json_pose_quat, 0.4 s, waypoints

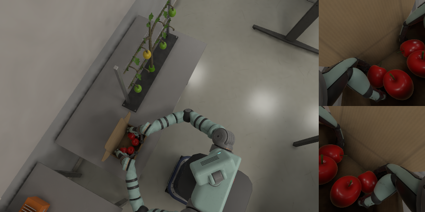R 618 -64 28, 0 23 -97, 100 0 0, 63, tips 12 1 105, 18 77 105, 3 76 105. L 617 77 32, 0 -23 -97, -100 0 0, 63, tips 13 -1 105, 18 -77 106, 3 -77 105. Base. Camera 329 134 1576, 13 -29 -95, -89 -45 1
{"right": {"position": [0.618, -0.064, 0.028], "rotation": [0.079, -0.703, -0.702, -0.083], "gripper": 0.063, "thumb": [0.012, 0.001, 0.105], "index": [0.018, 0.077, 0.105], "middle": [0.003, 0.076, 0.105]}, "left": {"position": [0.617, 0.077, 0.032], "rotation": [0.080, 0.701, -0.704, 0.081], "gripper": 0.063, "thumb": [0.013, -0.001, 0.105], "index": [0.018, -0.077, 0.106], "middle": [0.003, -0.077, 0.105]}, "base": [0.000, 0.000, 0.000]}

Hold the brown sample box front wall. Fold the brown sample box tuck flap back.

{"right": {"position": [0.617, -0.065, 0.040], "gripper": 0.059, "thumb": [0.012, 0.003, 0.105], "index": [0.018, 0.074, 0.105], "middle": [0.003, 0.073, 0.105]}, "left": {"position": [0.617, 0.078, 0.037], "index": [0.018, -0.078, 0.105]}}
